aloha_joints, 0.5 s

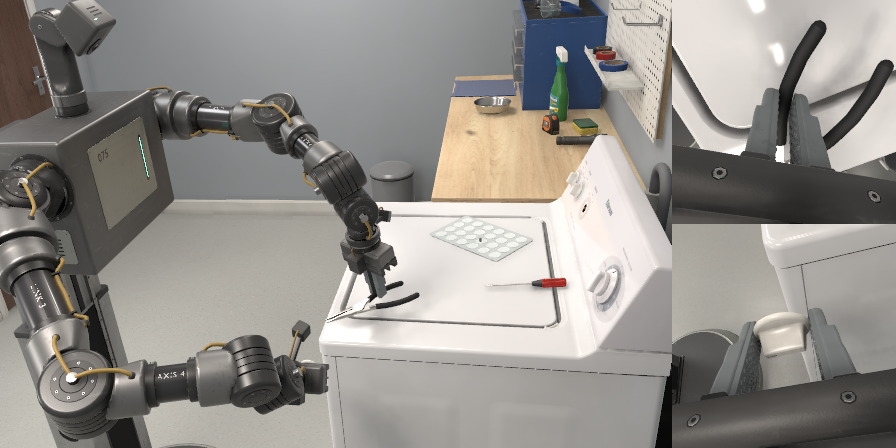R joints 50 43 -56 82 -63 22 -152, 536 -191 7, 0 83 -55, 100 0 1, 39. L joints 94 -14 -117 45 -78 11 25, 633 30 54, 12 17 -98, 82 -58 0, 11. Torso joints 800. Camera 855 -1113 775, -23 87 -43, 97 21 -9
[1.641, -0.241, -2.034, 0.782, -1.356, 0.196, 0.428, 0.10, 0.880, 0.759, -0.978, 1.427, -1.106, 0.392, -2.653, 0.36, 0.800]

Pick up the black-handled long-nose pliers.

[1.679, -0.334, -2.144, 0.811, -1.377, 0.384, 1.047, 0.00, 0.889, 0.754, -0.993, 1.412, -1.116, 0.379, -2.660, 0.27, 0.800]
